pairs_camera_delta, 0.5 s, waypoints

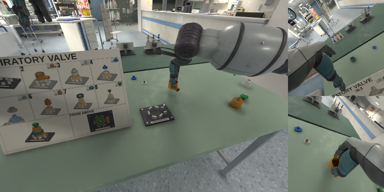R 155 -81 608, 1 79 62, 23 -60 76, 41, tips 21 25 153, 29 86 155, 6 87 154. L -339 -245 355, -1 79 62, 26 60 -76, 119, tips 21 13 152, 30 -130 154, 6 -130 154. Base. Camera 382, 0 -79 -62

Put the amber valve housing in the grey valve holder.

R: position x=-58 y=+46 z=-88 rotation rx=-0.4 ry=-36.0 rz=-27.9 grip=-15 thumb thumb_x=+1 thumb_y=+19 thumb_z=-4 index index_x=+0 index_y=-14 index_z=-4 middle middle_x=+0 middle_y=-5 middle_z=-2 | L: position x=+0 y=+0 z=-1 rotation rx=+0.1 ry=+0.0 rz=+0.0 | base forward=+0 left=+0 turn_left=+0.0
